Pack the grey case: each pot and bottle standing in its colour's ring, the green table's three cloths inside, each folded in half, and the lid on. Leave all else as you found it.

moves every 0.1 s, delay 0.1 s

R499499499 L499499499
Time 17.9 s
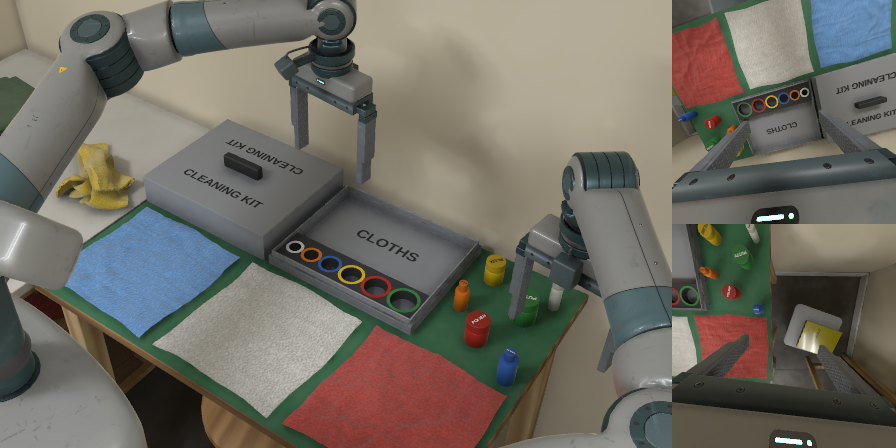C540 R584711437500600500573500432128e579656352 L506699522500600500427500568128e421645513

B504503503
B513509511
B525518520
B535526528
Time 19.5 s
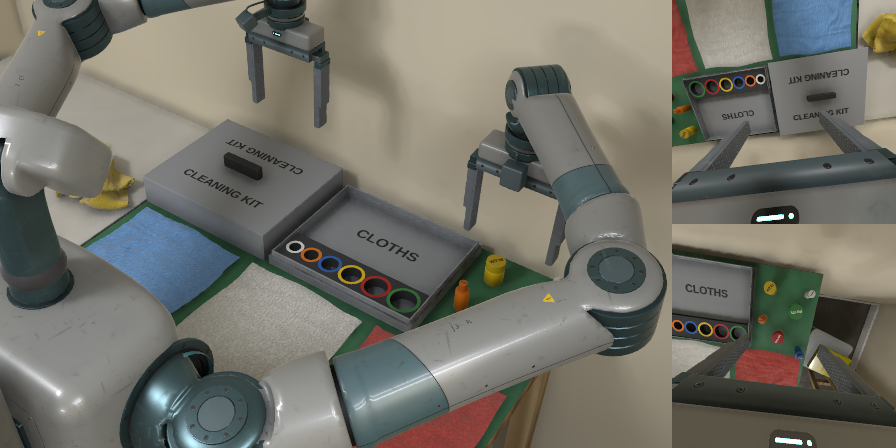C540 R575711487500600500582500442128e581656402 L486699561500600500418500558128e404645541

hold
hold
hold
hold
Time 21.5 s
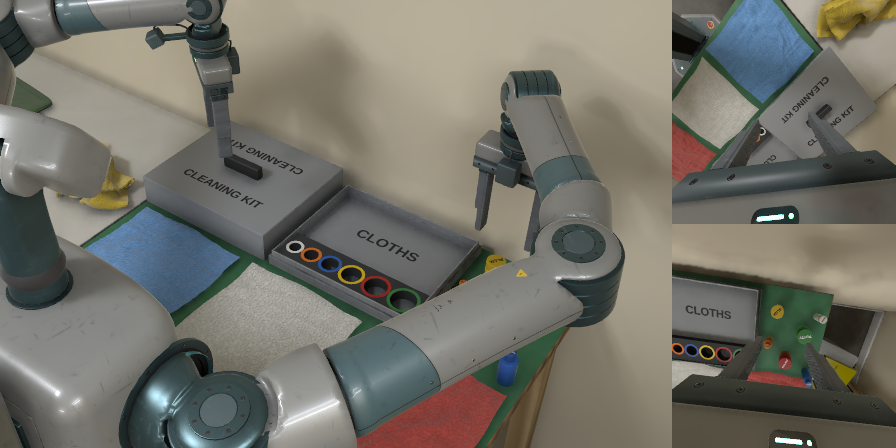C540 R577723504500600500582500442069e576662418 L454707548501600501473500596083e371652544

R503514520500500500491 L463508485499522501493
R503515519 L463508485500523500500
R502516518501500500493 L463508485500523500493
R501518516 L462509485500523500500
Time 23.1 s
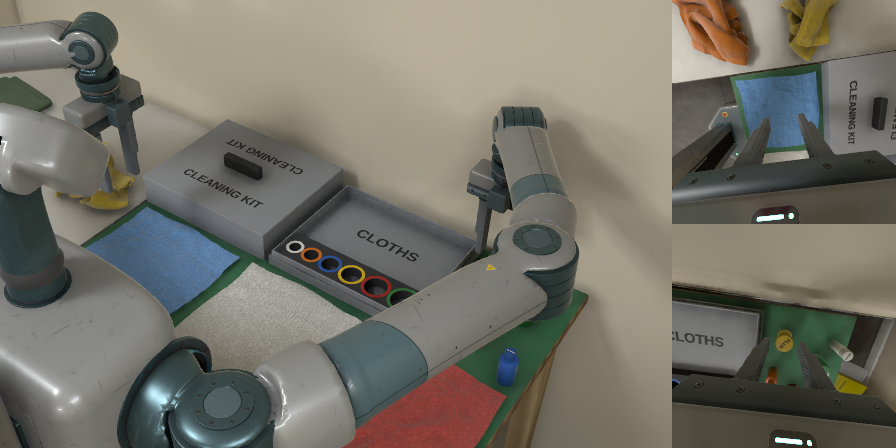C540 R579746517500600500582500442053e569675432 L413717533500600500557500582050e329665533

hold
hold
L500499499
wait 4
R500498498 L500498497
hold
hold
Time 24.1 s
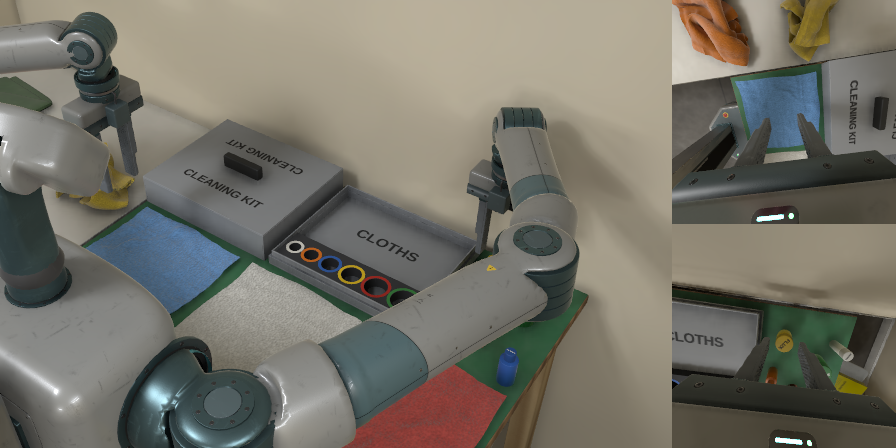C540 R579746517500600500582500442053e569675432 L413717533501600500558500582049e329665533

hold
R500499498
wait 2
R500501498
R500505499
R500509499
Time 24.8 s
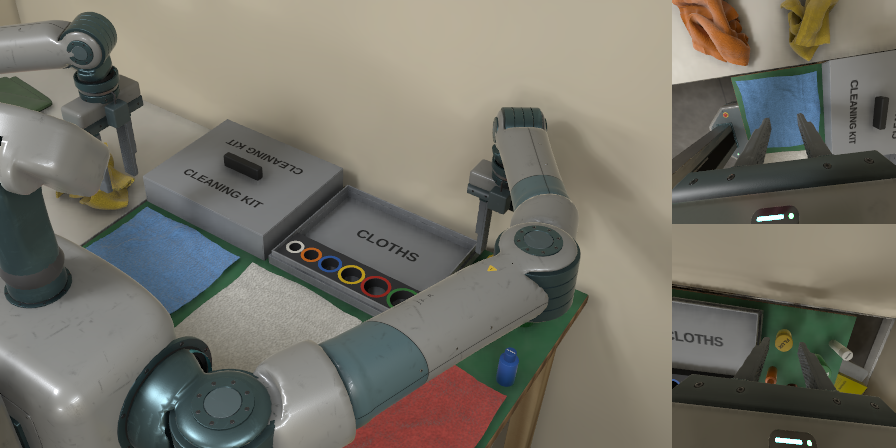C540 R579747517500600500582500442053e569675432 L413717532501600500558500582049e329665533

R501513499
R501514499
R501515498
R500513498
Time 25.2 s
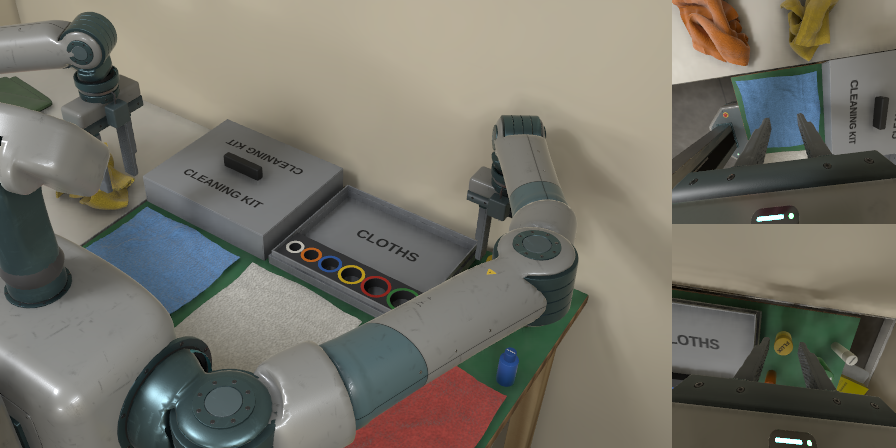C540 R579751517500600500582500442053e569677432 L413717532501600500558500582049e329665533

R500510498
hold
R500502499
hold
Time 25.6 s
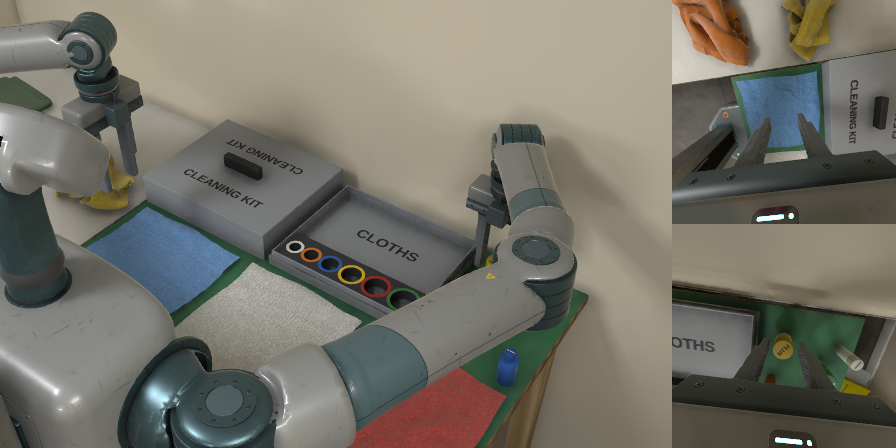C540 R579754517500600500582500442053e569679432 L413717532501600500558500582049e329665533

hold
R500499499500500500495
hold
R500499498500500500495
hold
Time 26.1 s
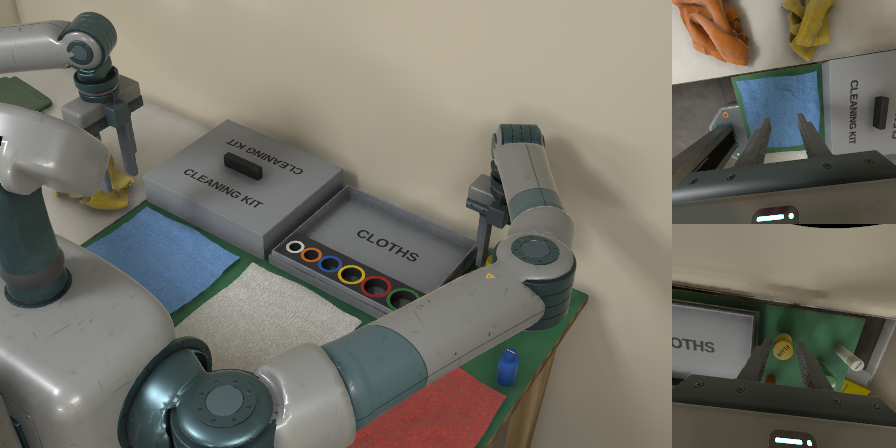C540 R579754517500600500582500442048e568679432 L413717532501600500558500582049e329665533

R500499498500500500495
hold
R500499499500500500495
hold
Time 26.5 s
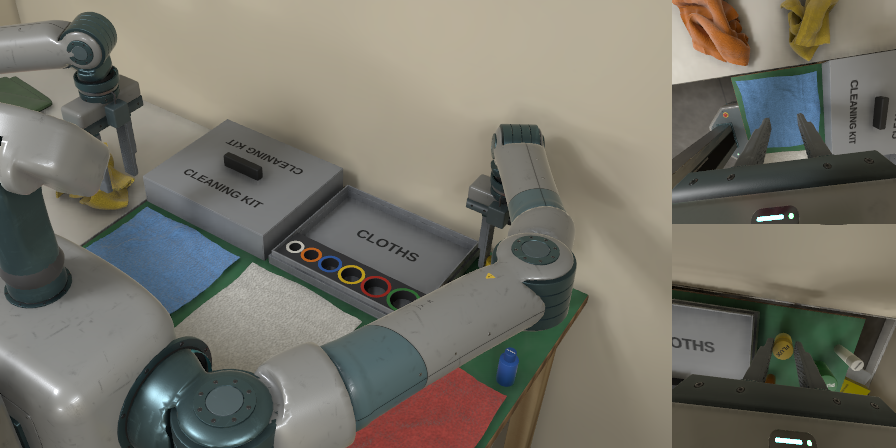C540 R579754517500600500582500442038e568679432 L413717532501600500558500582049e329665533

R500500499500500500495
hold
R500500499500500500495
R500499499500500500504
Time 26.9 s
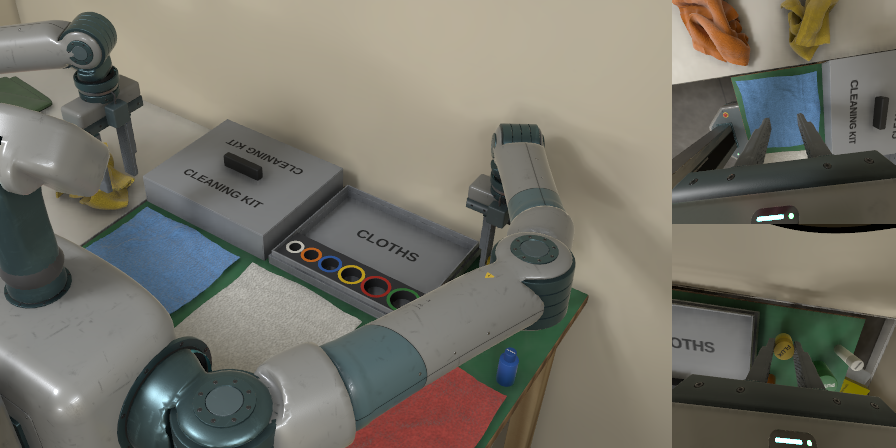C540 R579754517500600500582500442034e568679432 L413717532501600500558500582049e329665533

L501499499
hold
hold
hold
R500493498
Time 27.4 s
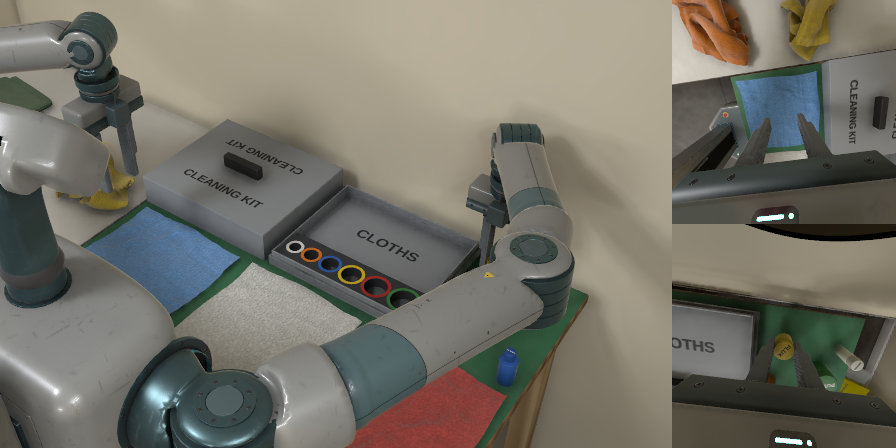C540 R579754517500600499582500442034e568679433 L413717532501600500558500582049e329665533

R499485498501500500500e500491500 Le503500501
R499473498e500483501
R496465498e500480499 Le502496500
R484461498
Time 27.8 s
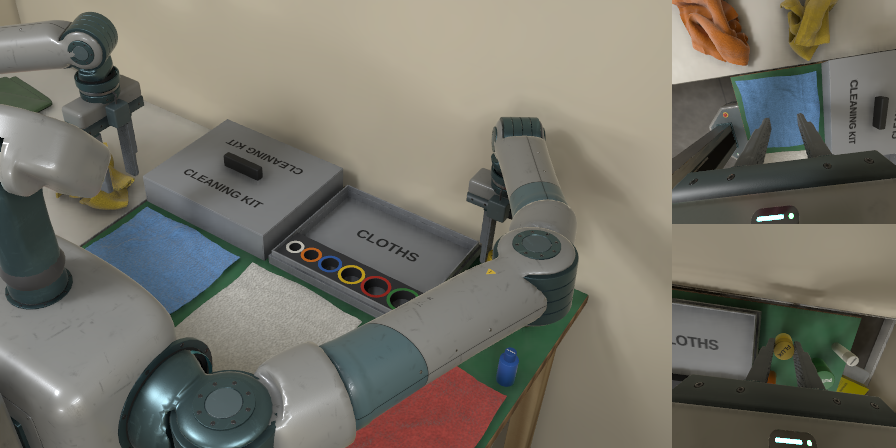C540 R579749517500600500582500442034e569677432 L413717532501600500558500582049e329665533

R468464497
R453475497500499500500
R444486496
R439495496
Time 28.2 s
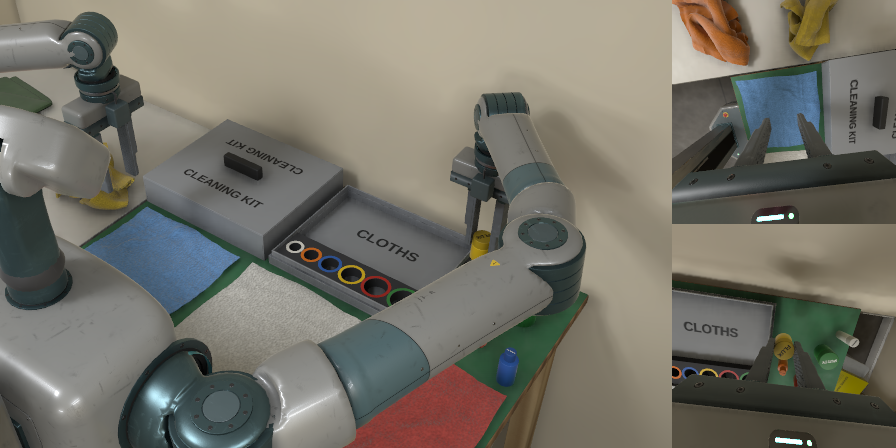C540 R569739516501600501582500442034e569670430 L413717532501600500558500582049e329664533

R438499496e495497507
R437500496
R437500496
R437499496
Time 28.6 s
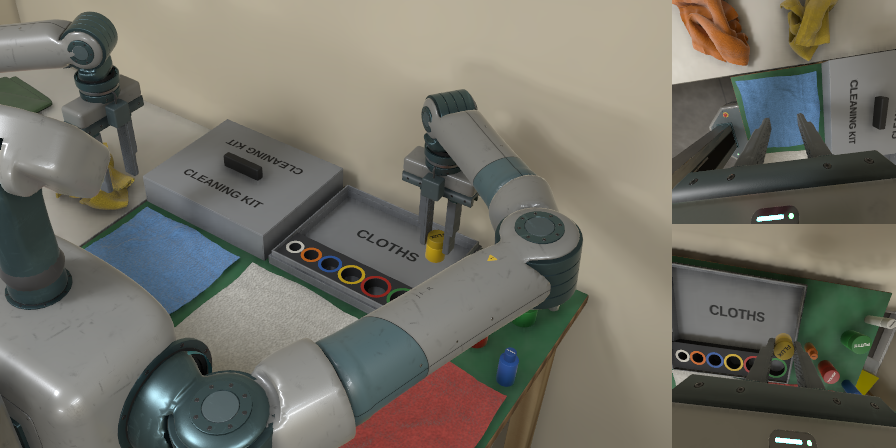C540 R549739515501600500582500443034e569669432 L413717532501600500558500582049e329664533

R437499496
R437499495
R439501495e484497520
R447507496e484501520
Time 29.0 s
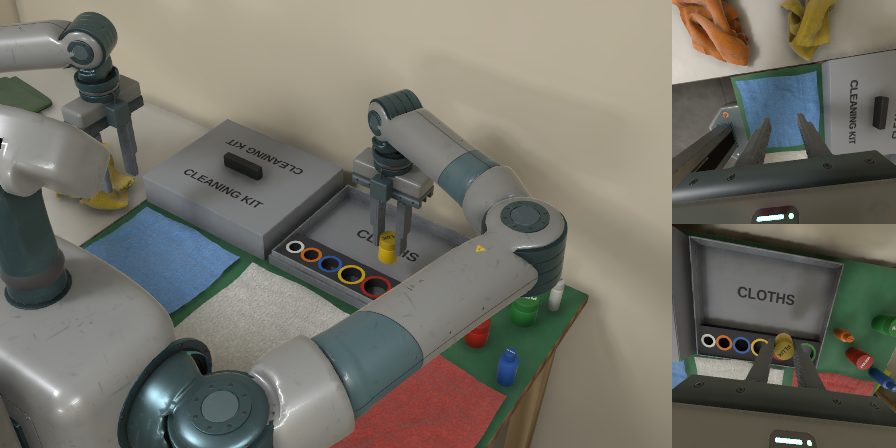C540 R528739514501600500582500443034e565669436 L413717532501600500558500582049e329664533

R459514497
R474520497
R487520498
R495514498
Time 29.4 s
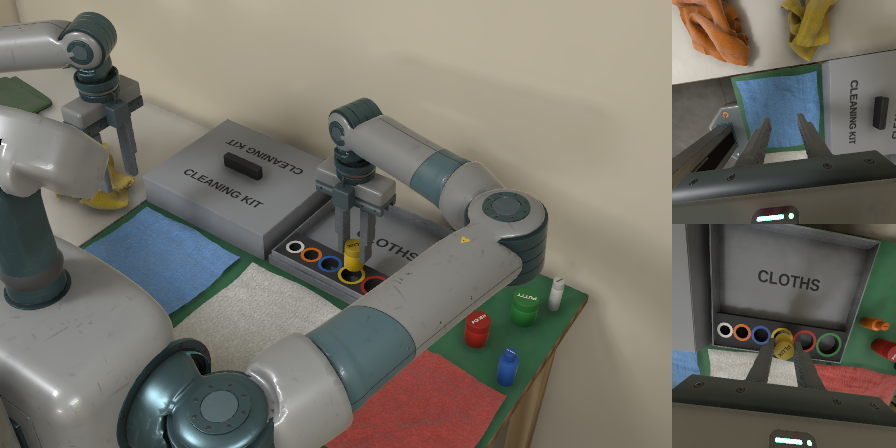C540 R515743514500600500582500443034e561670442 L413717533501600500558500582049e329664533

hold
hold
hold
hold
R501500499
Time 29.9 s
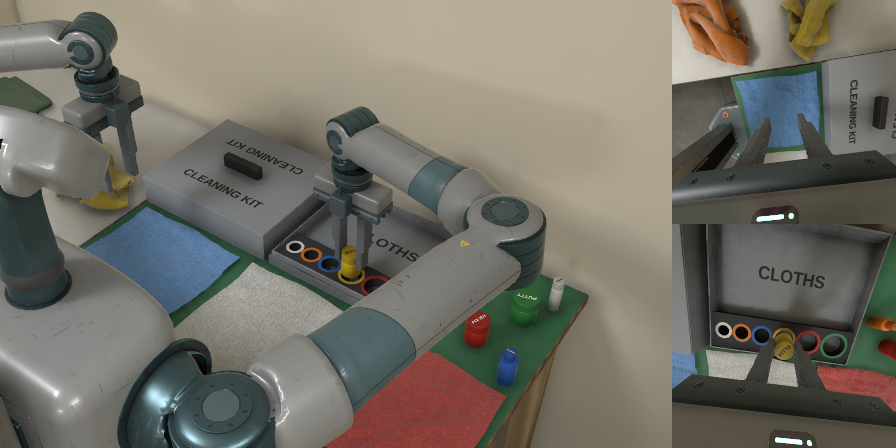C540 R514746514500600500582500443034e561672442 L413717532501600500558500582049e329664533

R501502500
R501504500
R500506500
R500506499
R500506499
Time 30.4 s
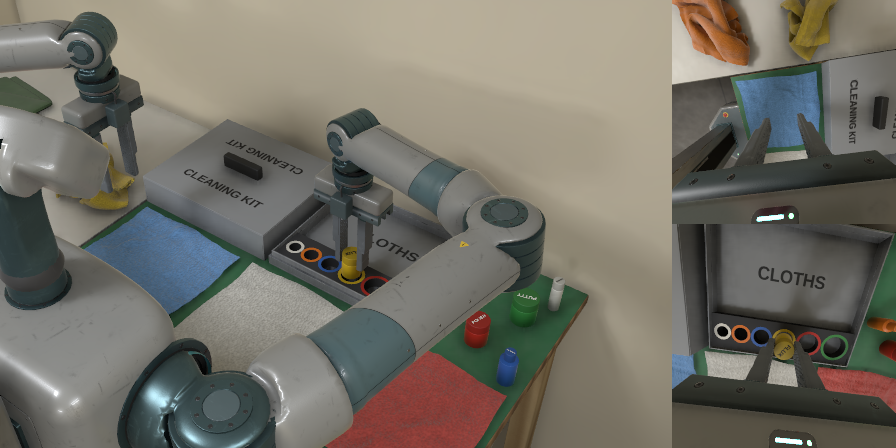C540 R514748514500600500582500443034e560673442 L413717532501600500558500582049e329664533

R500506499
R500506499
R500507499
R500507499
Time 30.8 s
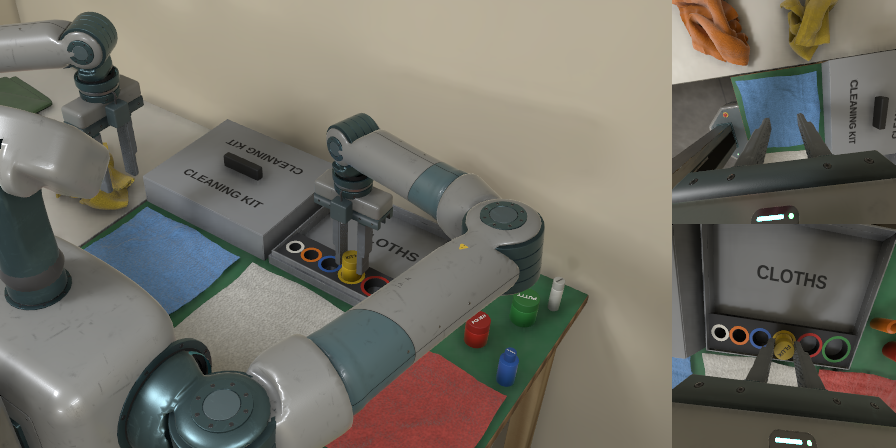C540 R515750514500600500582500443034e560674443 L413717532501600500558500582049e329664533

R500507499501500500500
R500506499
R500506499
R500506499
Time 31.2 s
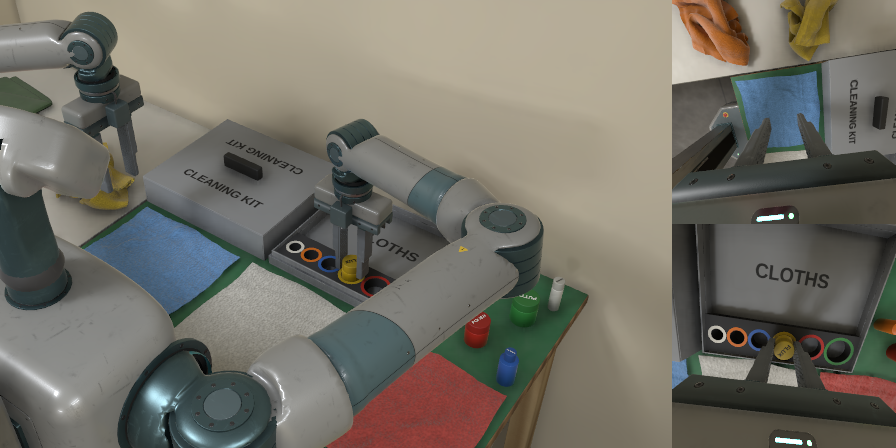C540 R515753514500600500582500443034e560676443 L413717532501600500558500582049e329664533

R500505499
R500499499
hold
hold
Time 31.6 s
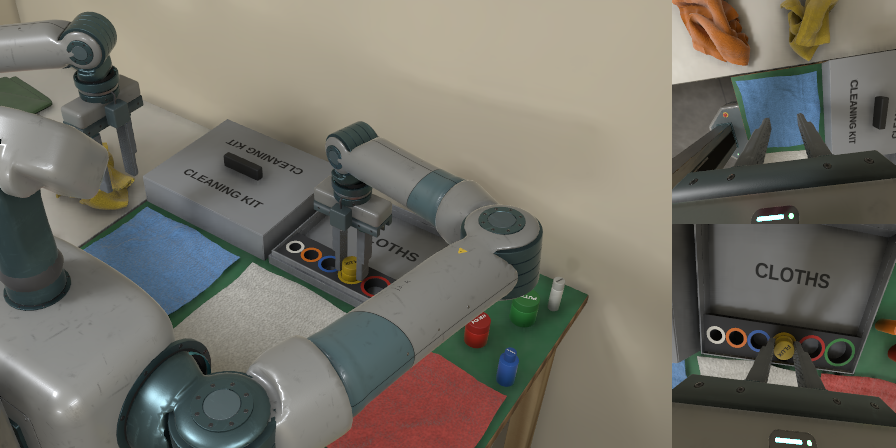C540 R515753514501600501582500443034e560676443 L413717532501600500558500582049e329664533

hold
hold
hold
R500499499500500500511
hold
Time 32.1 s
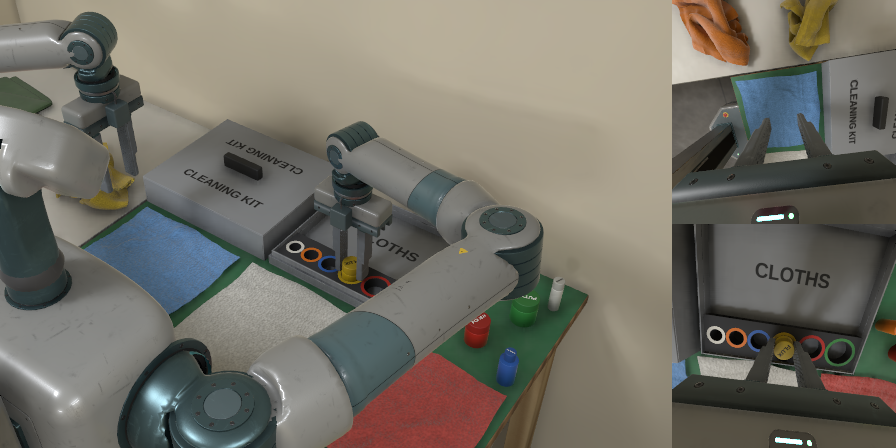C540 R515753514500600501582500443034e560677442 L413717532501600500558500582049e329664533

hold
hold
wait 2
R500492498
R500484498
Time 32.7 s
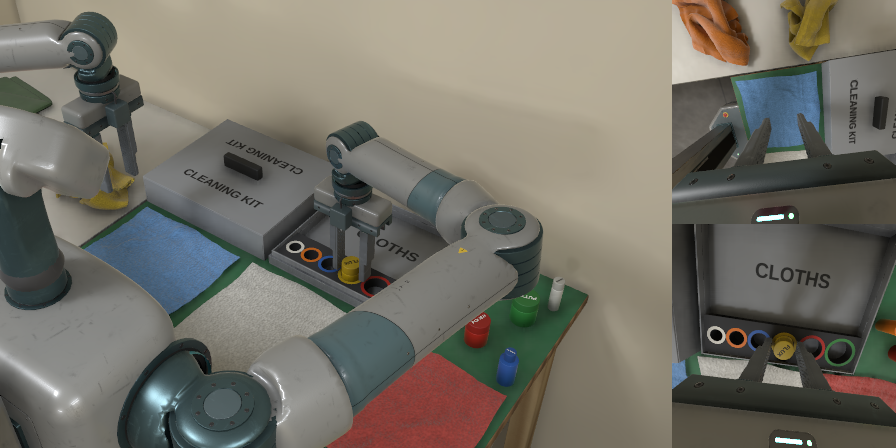C540 R514753514500600501582500443045e560677443 L413717532501600500558500582049e329664533

R501473498
R504466498
R518462496
R534464493
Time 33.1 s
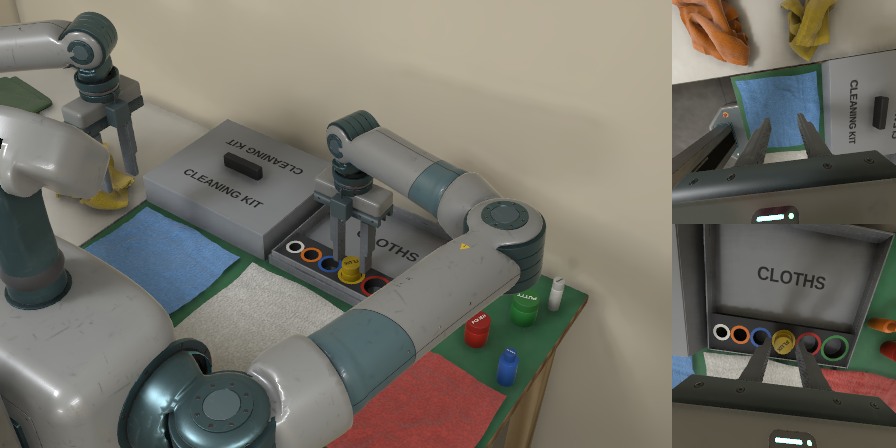C540 R515747514500600501582500443045e561673442 L413717532501600500558500582049e329664533

R549473491
R558483489500500500497e520491472
R561491489
R563496489
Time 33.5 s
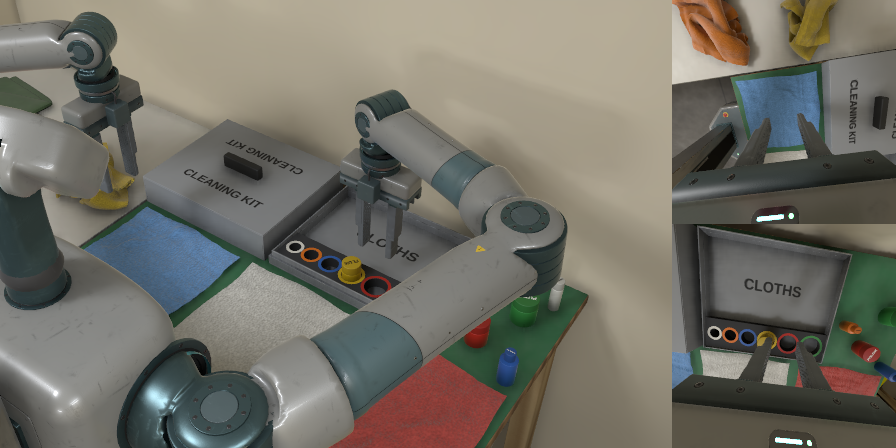C540 R528737512500600501582500443042e566668435 L413717532501600500558500582049e329664533

R562499488
R563499488
R563499488
R564499488500501500497e511502480
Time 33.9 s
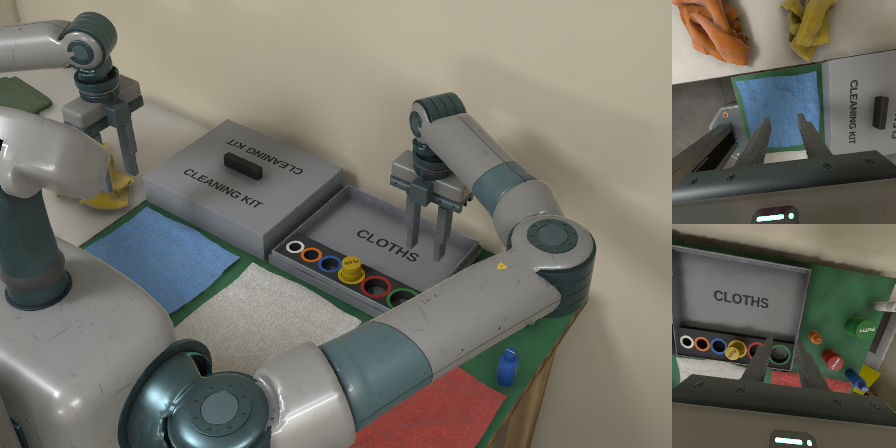C540 R548736509500600501582500443042e572668426 L413717532501600500558500582049e329664533

R563499488e509501483
R563499488e507500487
R563499489500500499500
R563499489
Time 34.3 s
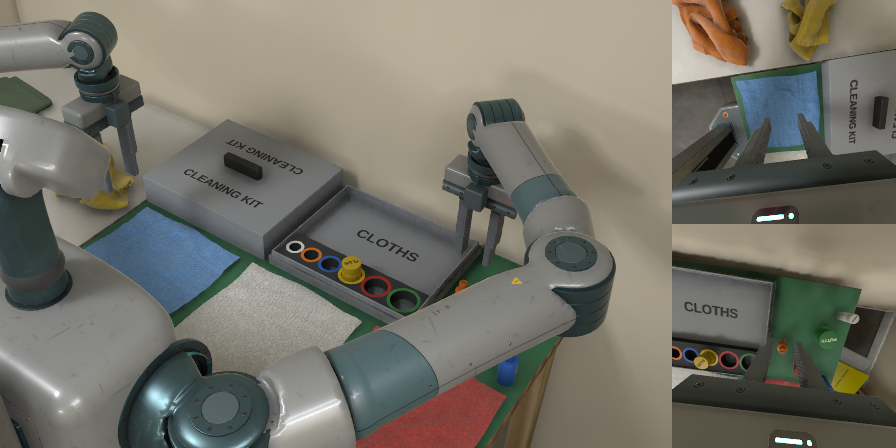C540 R569736505499600501582501442039e576669420 L413717532501600500558500582049e329664533

R563499489
R562501488500500499497
R558509489
R550520490
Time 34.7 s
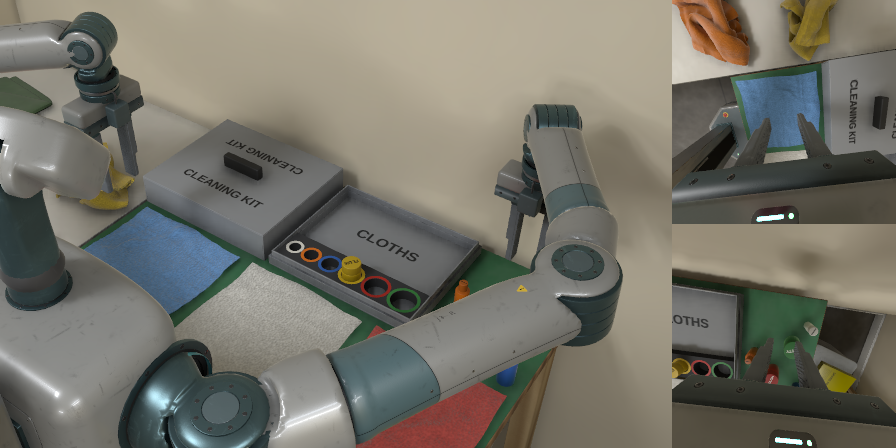C540 R590736502500600500582500442035e577670418 L413717532501600500558500582049e329664533

R534531494e497517506
R518537496e499518505
R506533499
R501527499
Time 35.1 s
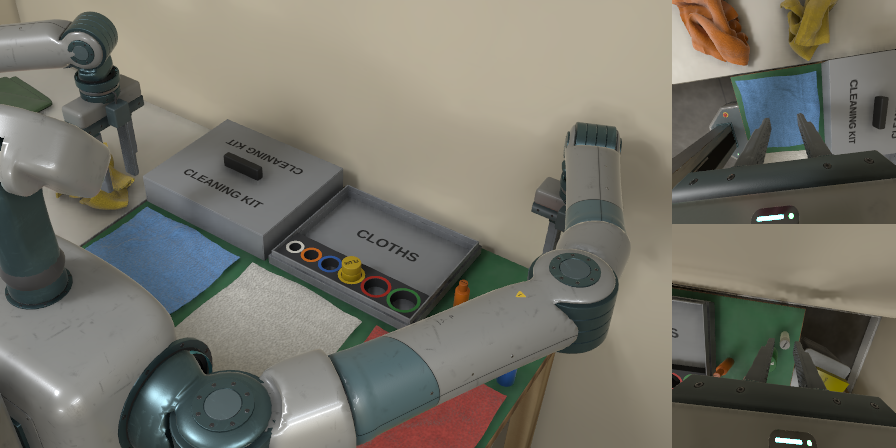C540 R603744500500600500582500442036e576675419 L413717532501600500558500582049e329664533

R499515499
R499508499
hold
hold
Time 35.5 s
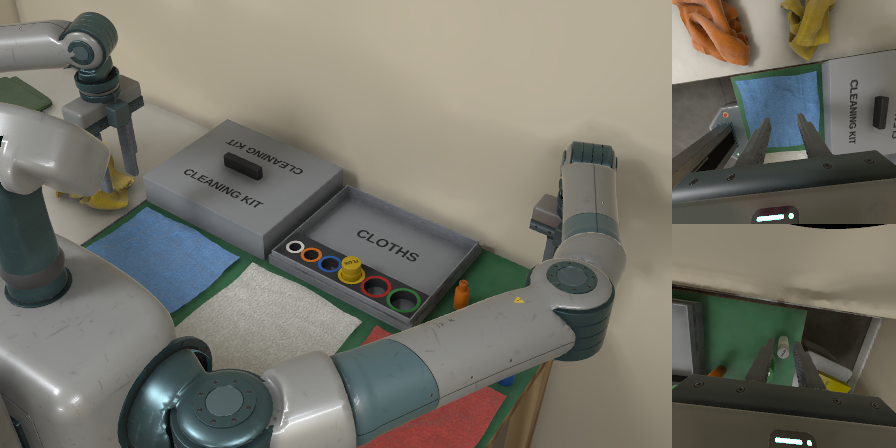C540 R603752500500600500582500442036e576678419 L413717532500600500558500582049e329664533

hold
R500499499501500500495
hold
R500499499500500500495
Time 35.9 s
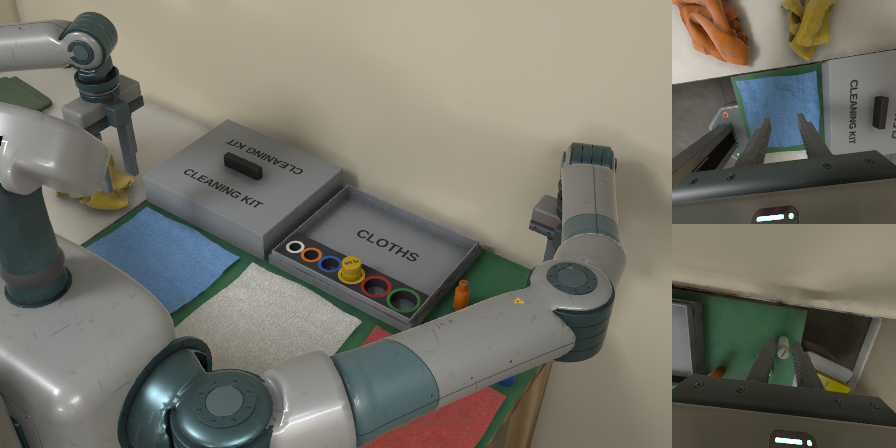C540 R603752500500600501582500442031e576678419 L413717532501600500558500582049e329664533

R499499499500500500495
R499499499500500500495
R499498499500500500495
R500498498500500500495
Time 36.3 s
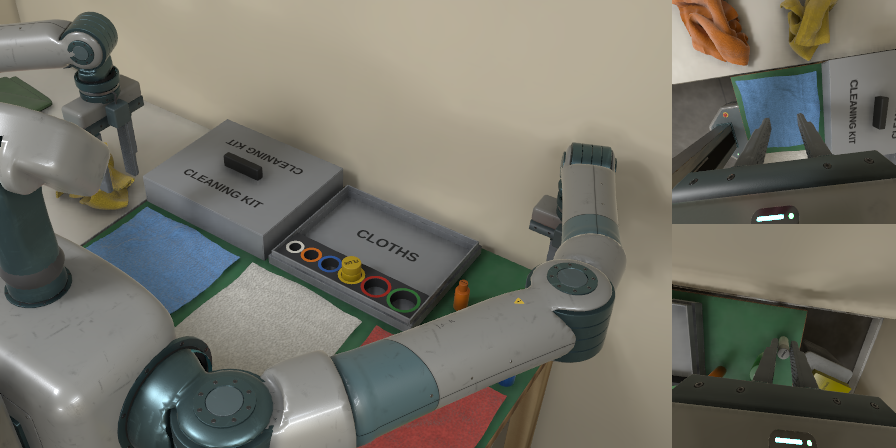C540 R603752500500600501582500442021e576678419 L413717532501600500558500582049e329664533

R500499498500500500495
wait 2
R499499499500500500495
hold
R499499499500500500504
hold
R500499499
